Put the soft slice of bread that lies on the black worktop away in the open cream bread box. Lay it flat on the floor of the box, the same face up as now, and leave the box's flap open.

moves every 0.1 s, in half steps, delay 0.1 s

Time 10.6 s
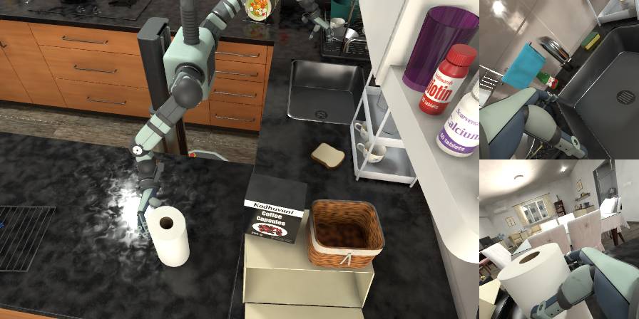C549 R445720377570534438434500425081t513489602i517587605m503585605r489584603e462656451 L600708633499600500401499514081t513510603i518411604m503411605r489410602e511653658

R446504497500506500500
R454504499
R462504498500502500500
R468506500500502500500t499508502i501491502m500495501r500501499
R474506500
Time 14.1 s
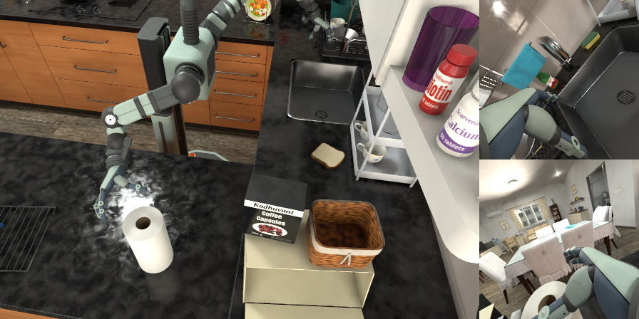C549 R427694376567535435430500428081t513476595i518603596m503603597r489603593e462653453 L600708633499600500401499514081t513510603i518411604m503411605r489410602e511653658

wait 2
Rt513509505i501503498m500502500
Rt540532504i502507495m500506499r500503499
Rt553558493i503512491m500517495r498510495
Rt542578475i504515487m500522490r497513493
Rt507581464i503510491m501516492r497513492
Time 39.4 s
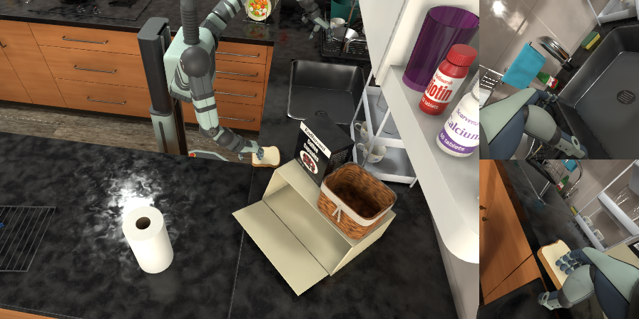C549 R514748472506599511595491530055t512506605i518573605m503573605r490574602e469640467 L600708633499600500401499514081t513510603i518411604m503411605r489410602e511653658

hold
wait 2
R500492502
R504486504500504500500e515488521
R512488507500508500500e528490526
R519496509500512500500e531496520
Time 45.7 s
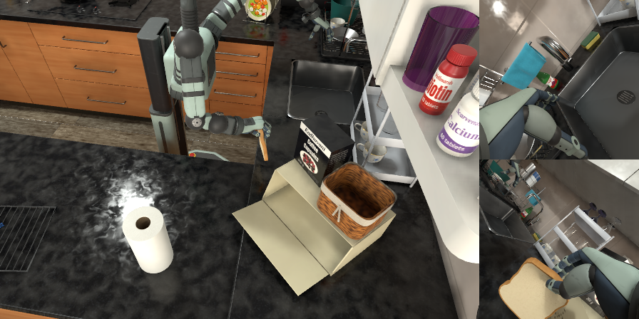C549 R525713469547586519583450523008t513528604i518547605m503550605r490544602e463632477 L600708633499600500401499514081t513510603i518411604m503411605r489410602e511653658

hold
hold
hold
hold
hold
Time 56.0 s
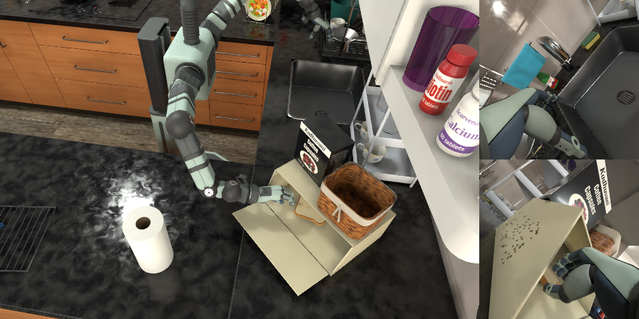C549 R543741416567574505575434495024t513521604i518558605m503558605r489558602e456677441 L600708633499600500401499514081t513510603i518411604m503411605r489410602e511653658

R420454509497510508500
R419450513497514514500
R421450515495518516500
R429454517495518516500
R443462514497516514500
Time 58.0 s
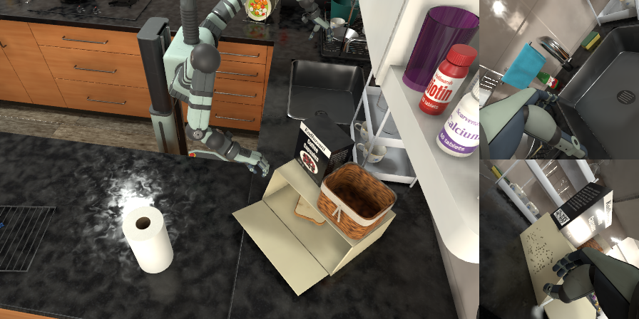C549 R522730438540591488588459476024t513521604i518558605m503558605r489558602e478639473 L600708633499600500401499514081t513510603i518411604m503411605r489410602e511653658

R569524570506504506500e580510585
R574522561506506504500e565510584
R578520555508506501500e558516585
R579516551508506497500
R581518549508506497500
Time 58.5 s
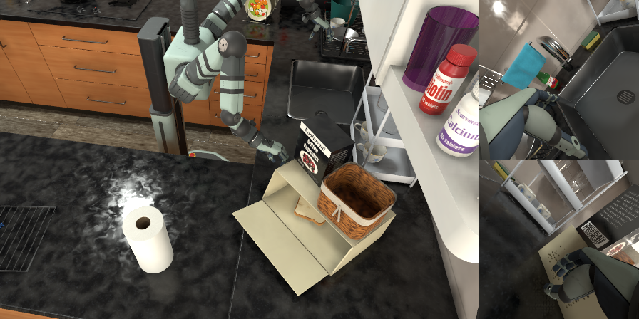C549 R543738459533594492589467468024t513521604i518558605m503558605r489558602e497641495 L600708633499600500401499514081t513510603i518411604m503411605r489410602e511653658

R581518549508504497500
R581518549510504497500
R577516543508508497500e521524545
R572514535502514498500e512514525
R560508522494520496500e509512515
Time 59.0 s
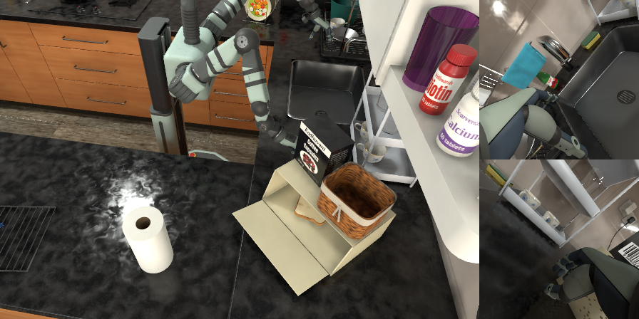C549 R566743473534594498587468462024t513521604i518558605m503558605r489558602e507648514 L600708633499600500401499514081t513510603i518411604m503411605r489410602e511653658

R538498504486526495500e507512514
R521492489480530493500e509514511
R515490483478532493500e514520507
R515490481478532495500e520528503
R515492481478530495500e526536498
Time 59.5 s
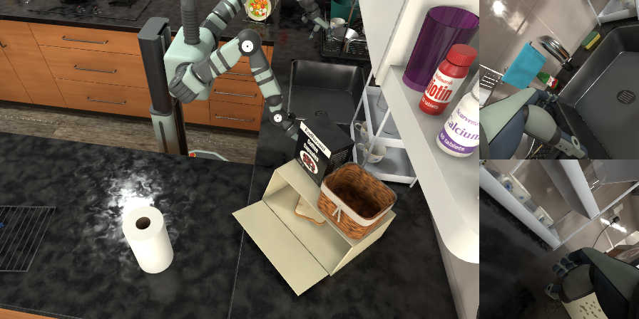C549 R577744474535592481576460448024t513521604i518558605m503558605r489558602e509651517 L600708633499600500401499514081t513510603i518411604m503411605r489410602e511653658

R515492481478530495500e528544502
R515492481478532495500e530550506
R515492485480530495500e528554506
R511494487484524495500e524550506
R507496490488518497500e518540503
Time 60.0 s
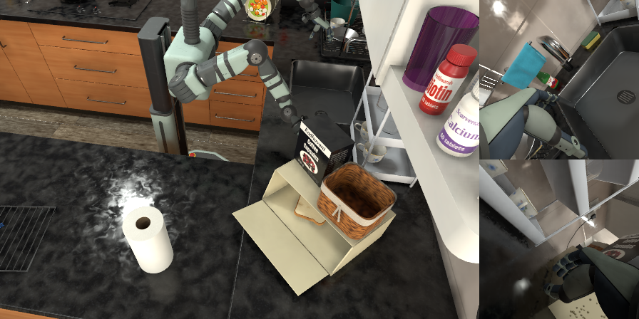C549 R582741469528583452556446437024t513521604i518558605m503558605r489558602e515662518 L600708633499600500401499514081t513510603i518411604m503411605r489410602e511653658

Re512524497
hold
hold
hold
hold
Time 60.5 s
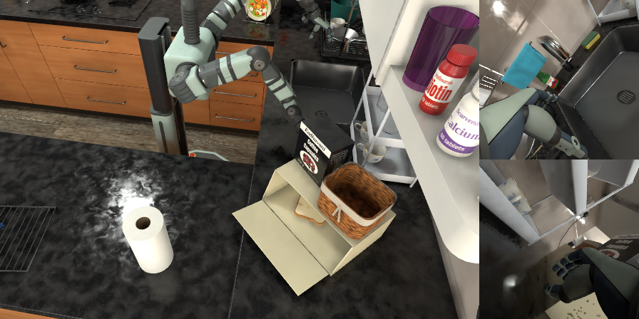C549 R583741467525580446550441436024t513521604i518558605m503558605r489558602e518666518 L600708633499600500401499514081t513510603i518411604m503411605r489410602e511653658

hold
R498502496
hold
hold
hold
R488498495
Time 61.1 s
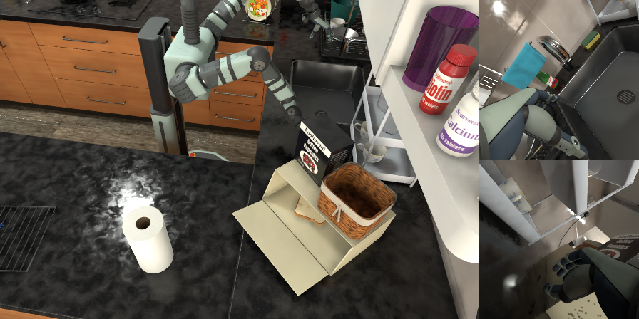C549 R583741467525580446550442436024t513521604i518558605m503558605r489558602e518666518 L600708633499600500401499514081t513510603i518411604m503411605r489410602e511653658

R477498489
R467498484
R461498480
R457500479500498500500
R450500475
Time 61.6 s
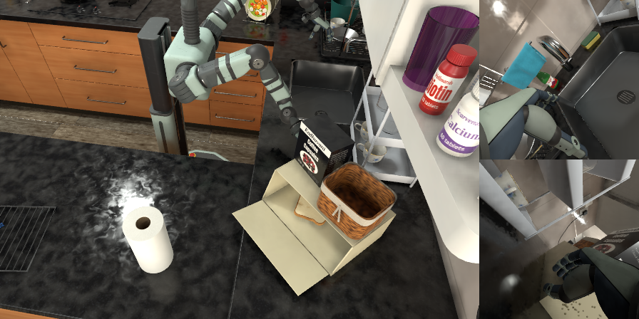C549 R577741465525580446550442436024t513521604i518558605m503558605r490559602e517663516 L600708633499600500401499514081t513510603i518411604m503411605r489410602e511653658

R446500471500500500500
R446500467500500500500
R448498465500500500500 L496496496
R450500465500500500500
R452500465500500500500r498501501
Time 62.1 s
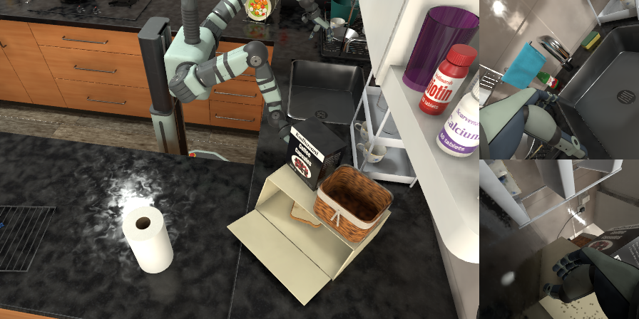C549 R565741459526580446552441438024t513521604i518558605m503558605r490557601e514659513 L600708633499600500401499514081t513510603i518411604m503411605r489410602e511653658

R452500465500500500500r498502501
R450500463500500500500
R452500463r498503501
R451500461500500500500
R453500461r498504501
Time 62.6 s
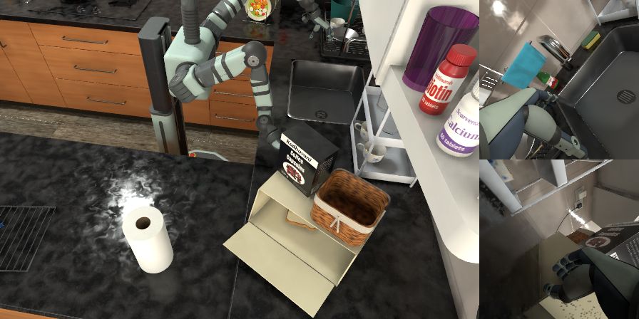C549 R554741452527580447553441439024t513521604i518558605m503558605r490556602e513657508 L600708634499600500401499514081t513510603i518411604m503411605r489410602e511653658

R455500459500500500500
R455500459
R457500459502498500500r498505501
R457500457
R459500457r498505501
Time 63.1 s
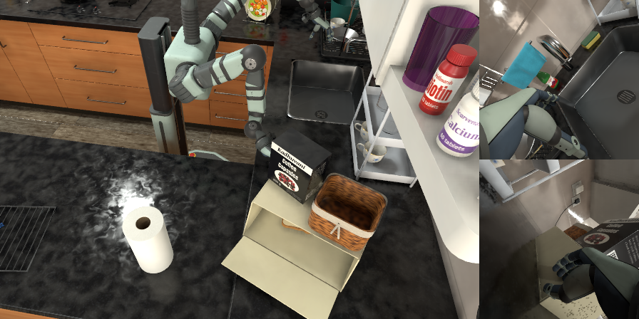C549 R544741444528580447555441440024t513521604i518558605m503558605r490557602e512656501 L600708634499600500401499514081t513510603i518411604m503411605r489410602e511653658

R459500457500500500500
R461500456500498500500
R461500454
R461500454
R463502452502500500500
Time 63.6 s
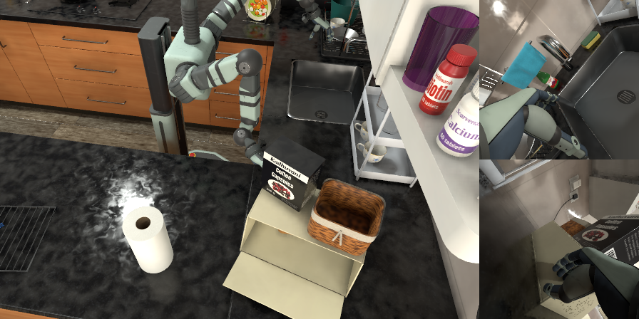C549 R534741434529580448556441441024t513521604i518558605m503558605r489558602e508655492 L600708634499600500401499514081t513510603i518411604m503411605r489410602e511653658

R465504452502498500500e478486473
R465502452e492494493
R467502452500498500500e511508511 L498498496
R471502452e532528524
R473500452r499504500e544548525
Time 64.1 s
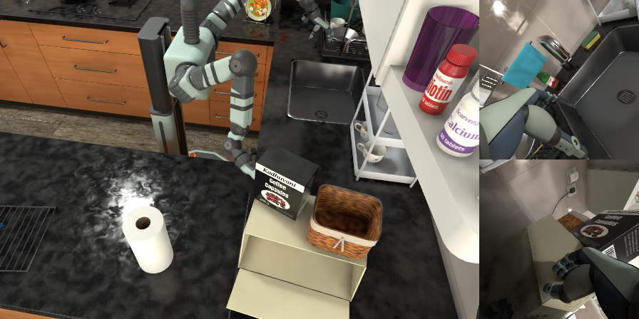C549 R527741424530580448556441442024t513521604i518558605m503558605r489558602e505653487 L600708634499600500401499514081t513510603i518411604m503411605r489410602e511653658

R475500452502498500500e545564519
R475500452e541572507
R477498449500496500500e534578494
R479498449e523570483
R479500451r499505501
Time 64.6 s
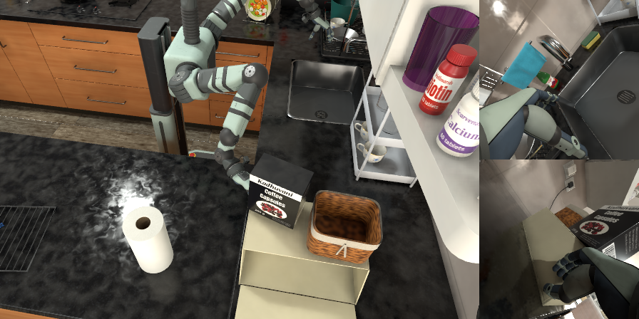C549 R519741412531580449558441443024t513521604i518558605m503558605r490557602e516669491 L600708634499600500401499514081t513510603i518411604m503411605r489410602e511653658

R483500461502498500500
R488500473
R493500482500498500500
R495500490
hold
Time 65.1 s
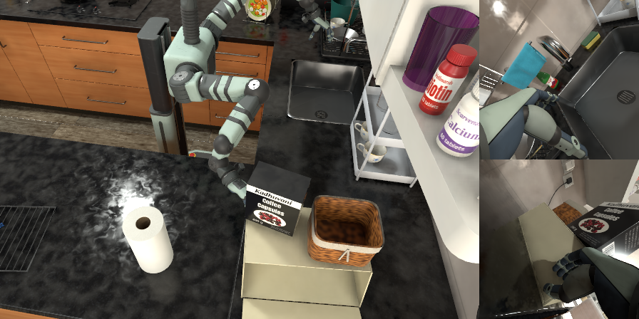C549 R516741404532580449558441444024t513521604i518558605m503558605r490558602e517680486 L600708633499600500401499514081t513510603i518411604m503411605r489410602e511653658

hold
R503492510502500502500r498504501
R510482523502502502500
R516470537502504502500r500499500
R521458545502506504500r501497499
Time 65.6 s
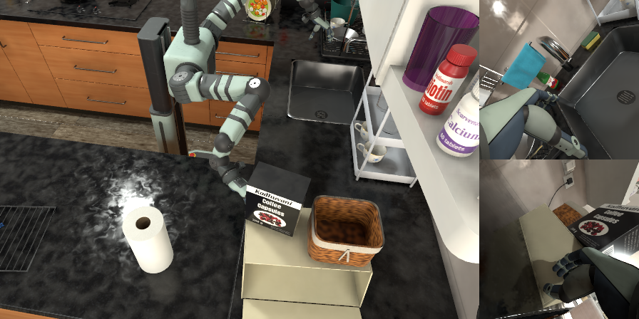C549 R517740406531581450558442443024t513521604i518558605m503558605r488562603e518677489 L600708633499600500401499514081t513510603i518411604m503411605r489410602e511653658

R526444534502506506500r501496499
R529434518502506506500
R530428504502506504500r501499500
R530428496502506504500
R523434488500504504500
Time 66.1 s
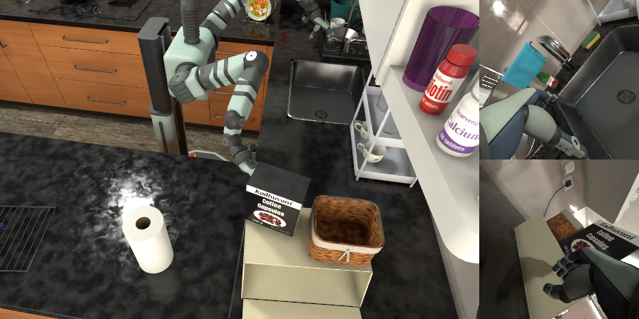C549 R525725413525583450557446439024t513521604i518558605m503558605r489558602e515661506 L600708633499600500401499514081t513510603i518411604m503411605r489410602e511653658

R515446483500504502500
R505468478
R492490474
R486500475
R487500479500500500500
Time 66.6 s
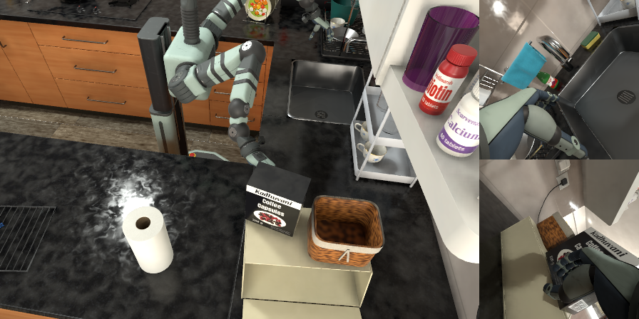C549 R529714409522584450557447437024t513521604i518558605m503558605r490558602e512656507 L600708633499600500401499514081t513510603i518411604m503411605r489410602e511653658

R487498481
R487498481
R485500479r499500500
R485500479
R487500481
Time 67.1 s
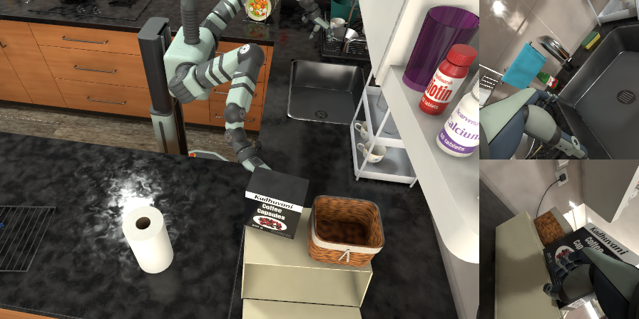C549 R525714403522584450557447437024t513521604i518558605m503558605r490558602e511655501 L600708633499600500401499514081t513510603i518411604m503411605r489410602e511653658

R489500483
R491500491
Rr500501500
hold
hold
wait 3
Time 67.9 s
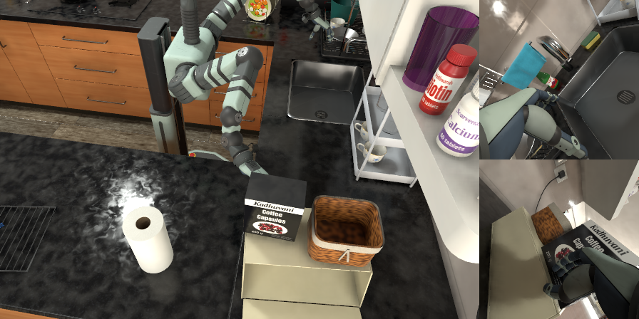C549 R523714399522584450557447437024t513521604i518558605m503558605r489558602e510655497 L600708633499600500401499514081t513510603i518411604m503411605r489410602e511653658

hold
R491498515502502500500t500499500i500501500m500501500r500501500
R480498527502504498500t500498500i500502500m500502500r500502500
R458500535504510494500t500496500i500504500m500504500r500504500e502494526
R438502534505516492500t500499500i500502500m500502500r500501500
R415506519509522487500t500496500i500504500m500504500r500504500
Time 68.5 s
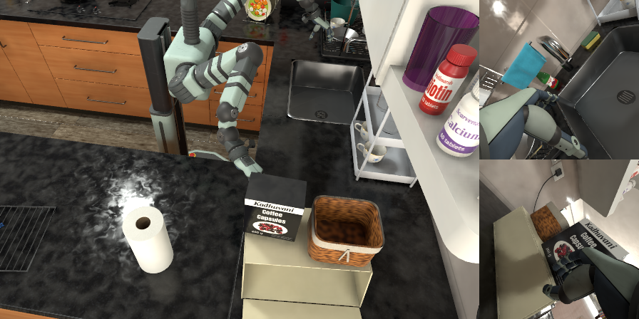C549 R517714405521584450552447433030t513518604i518560605m503560605r489561602e510653500 L600708633499600500401499514081t513510603i518411604m503411605r489410602e511653658

R400510502511526485500t500499500i500501500m500501500r500501500
R391512493513528485500t500495500i500504500m500504500r500505500
R393512493513528483500t500499500i500501500m500501500r500501500e465478452
R391512495511530483500t500496500i500504500m500504500r500504500e463480448
R391512495511530485500t500499500i500501500m500501500r500501500e453478447
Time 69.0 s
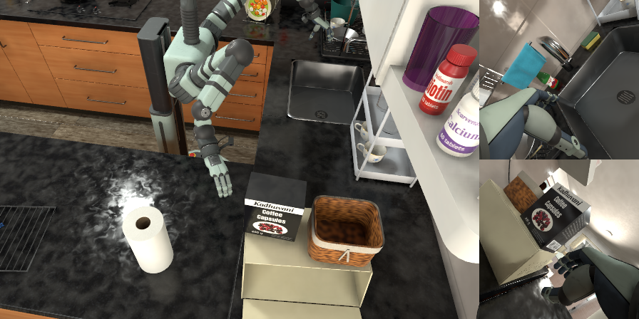C549 R491717406522586453525449418036t513515604i518564605m503564605r489564602e501646492 L600708633499600500401499514081t513510603i518411604m503411605r489410602e511653658

R393512495513528487500t500496500i500504500m500504500r500504500e447480447
R393514495513528487500t500499500i500501500m500501500r500501500
R393516495513530487500t500496500i500504500m500504500r500504500
R393518495515530489500t500499500i500501500m500501500r500501500
R393518495517530489500t500496500i500504500m500504500r500504500
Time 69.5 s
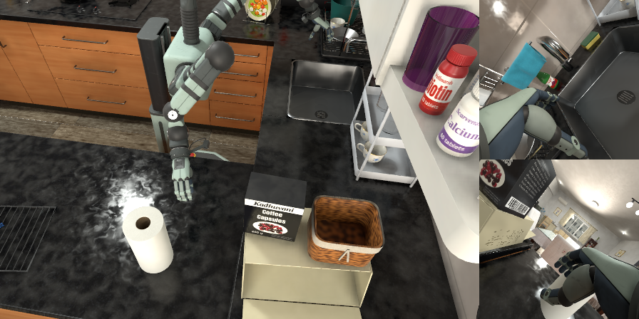C549 R462721405520589458495458409044t512511605i518568605m503568605r489568602e486641478 L600708633499600500401499514081t513510603i518411604m503411605r489410602e511653658

R393518493517530489500t500499500i500501500m500501500r500501500
R395518493515530491500t500495500i500504500m500504500r500504500e465512458
R395520495517530491500t500499500i500501500m500501500r500501500
R395520495517530491500t500495500i500504500m500504500r500504500
R395520493515530491500t500499500i500501500m500501500r500501500
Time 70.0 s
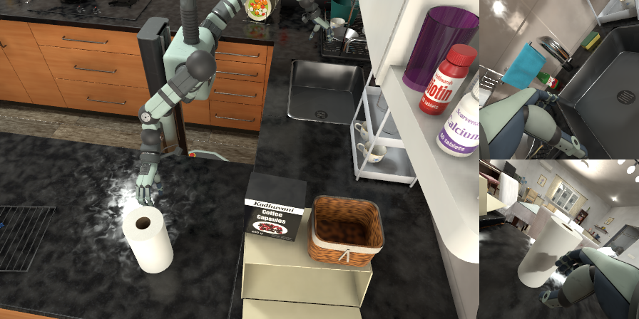C549 R436726404519592467469473409051t512508605i518571605m503571605r489572602e473642466 L600708633499600500401499514081t513510603i518411604m503411605r489410602e511653658

R401522490513528487500t500495500i500505500m500504500r500504500e453526459
R417526485509524481500t500498500i500502500m500501500r500501500e461544450
R448530477500514476500t500495500i500505500m500505500r500505500e463552448
R482534469492504472500t500493500i500506500m500507500r500507500e459550455
R504536468488500471500t500490500i500509500m500510500r501509500e459548461
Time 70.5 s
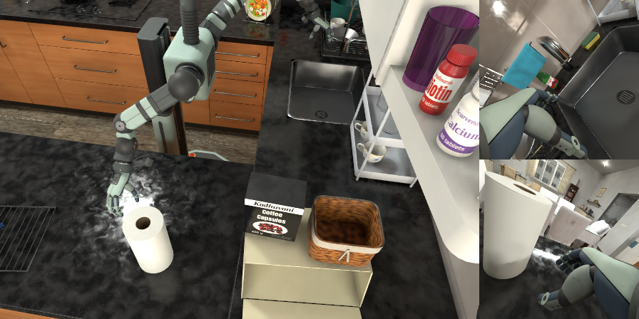C549 R414733400526592471447489416058t512504605i518575605m503574605r489575602e460651454 L600708633499600500401499514081t513510603i518411604m503411605r489410602e511653658

R512534469486498471500t500489499i500510500m500511500r501508500e462550464
R514532469484498469500t501491499i500509499m500509500r500509500e464554468
R514534469486498469500r500506500e464558470
R516534467486498469500t500498499r500504500e468560474
R516534467486498469500e471562478
